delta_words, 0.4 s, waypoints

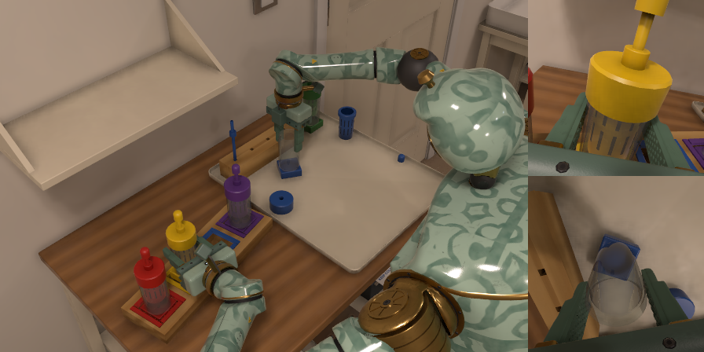R 30 913 1175, -1 100 -1, 70 0 -71, 54. L -205 901 818, -65 13 75, 76 0 65, 54. Base. Camera 1017, -2 66 75, 100 4 0

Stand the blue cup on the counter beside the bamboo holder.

R down 2 close 10 L down 22 tipaway 0 open 18 B500500500
